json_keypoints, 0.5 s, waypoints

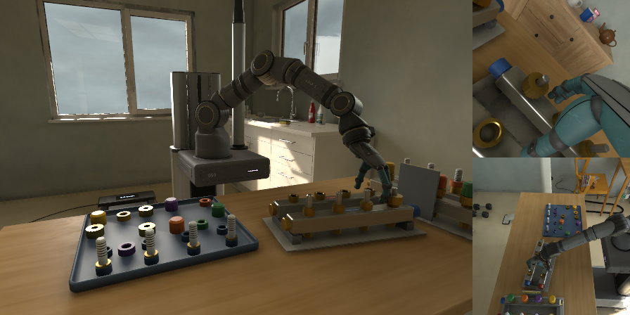R 600 210 90, -5 1 -100, 99 -13 -5, 73, tips 12 -4 105, 19 81 106, 5 83 105. Base. Camera 1050 -328 307, -90 39 -21, 39 92 0
{"arm": {"points": [606.0, 208.9, 209.7, 554.0, 215.5, 92.1, 646.2, 203.8, 87.5], "thumb": [12.4, -3.7, 104.9], "index": [19.3, 80.7, 105.8], "middle": [5.5, 83.3, 105.5]}, "base": [0.0, 0.0, 0.000]}

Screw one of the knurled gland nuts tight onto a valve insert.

{"arm": {"points": [630.4, 240.6, 205.4, 583.7, 246.1, 85.6, 675.9, 234.4, 85.2], "thumb": [12.5, -3.8, 104.9], "index": [20.4, 83.0, 105.7], "middle": [5.5, 83.6, 105.1]}, "base": [0.3, 0.1, 0.000]}
